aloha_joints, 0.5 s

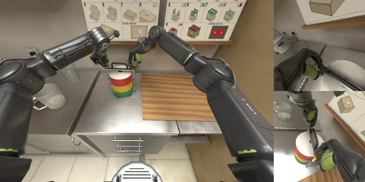R joints 91 9 -73 48 97 -69 -9, 626 20 223, -15 13 -98, 65 76 0, 22, tips 15 28 124, 24 65 125, 5 64 124, -10 43 56, -22 42 51. L joints 95 29 -83 78 54 -95 98, 640 198 227, 15 -13 -98, -65 -76 0, 22, tips 15 -29 124, 23 -65 125, 6 -66 125, -10 -43 56, -22 -42 51. Torso joints 446. Base. Head 0 46. Camera 106 1 547, 69 0 -72, 0 -100 0
[1.664, 0.513, -1.448, 1.368, 0.942, -1.650, 1.708, 0.23, 0.015, -0.029, 0.124, 0.023, -0.065, 0.125, 0.006, -0.066, 0.125, -0.010, -0.043, 0.056, -0.022, -0.042, 0.051, 1.596, 0.165, -1.277, 0.842, 1.685, -1.206, -0.154, 0.23, 0.015, 0.028, 0.124, 0.024, 0.065, 0.125, 0.005, 0.064, 0.124, -0.010, 0.043, 0.056, -0.022, 0.042, 0.051, 0.446, 0.000, 0.000, 0.000, 0.000, 0.800]

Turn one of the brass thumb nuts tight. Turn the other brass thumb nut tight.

[1.645, 0.603, -1.420, 1.435, 0.990, -1.489, 1.462, 0.01, 0.018, -0.059, 0.112, 0.022, -0.051, 0.120, 0.006, -0.051, 0.119, -0.010, -0.040, 0.063, -0.021, -0.039, 0.057, 1.640, 0.252, -1.406, 1.072, 1.554, -1.095, 0.307, 0.01, 0.019, 0.062, 0.109, 0.021, 0.048, 0.119, 0.005, 0.049, 0.118, -0.010, 0.041, 0.062, -0.021, 0.040, 0.056, 0.446, 0.000, 0.000, 0.000, 0.001, 0.800]
